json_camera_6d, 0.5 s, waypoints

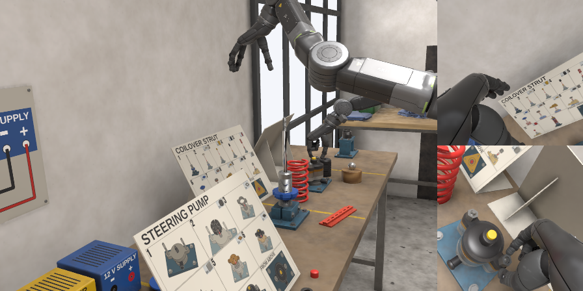R 406 45 1707, 6 97 23, -99 4 10, 12, tips 14 27 124, 15 66 125, 7 43 73, -10 40 66, -22 39 59. L 106 -245 1295, 5 97 23, 88 7 -47, 96, tips 15 12 123, 21 -106 124, 4 -106 125, -13 -107 122, -28 -104 102. Base. Camera 567, -5 -97 -23
{"right": {"position": [0.406, 0.045, 1.707], "rotation": [-0.086, 0.237, -0.968, -0.994, 0.040, 0.098], "gripper": 0.012, "thumb": [0.014, 0.027, 0.124], "index": [0.015, 0.066, 0.125], "middle": [0.007, 0.043, 0.073], "ring": [-0.010, 0.040, 0.066], "little": [-0.022, 0.039, 0.059]}, "left": {"position": [0.106, -0.245, 1.295], "rotation": [0.474, -0.223, 0.852, 0.879, 0.066, -0.472], "gripper": 0.096, "thumb": [0.015, 0.012, 0.123], "index": [0.021, -0.106, 0.124], "middle": [0.004, -0.106, 0.125], "ring": [-0.013, -0.107, 0.122], "little": [-0.028, -0.104, 0.102]}, "base": [0.000, 0.000, 0.000]}

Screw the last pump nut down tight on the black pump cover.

{"right": {"position": [0.405, 0.046, 1.707], "rotation": [0.665, 0.144, -0.733, -0.745, 0.195, -0.638], "gripper": 0.012, "thumb": [0.015, 0.027, 0.124], "index": [0.014, 0.066, 0.125], "middle": [0.006, 0.043, 0.074], "ring": [-0.010, 0.040, 0.066], "little": [-0.022, 0.039, 0.059]}, "left": {"position": [0.106, -0.245, 1.295], "rotation": [0.474, -0.224, 0.852, 0.879, 0.066, -0.472], "gripper": 0.096, "thumb": [0.015, 0.012, 0.123], "index": [0.021, -0.106, 0.124], "middle": [0.004, -0.106, 0.125], "ring": [-0.013, -0.107, 0.122], "little": [-0.028, -0.104, 0.102]}, "base": [0.000, 0.000, 0.000]}
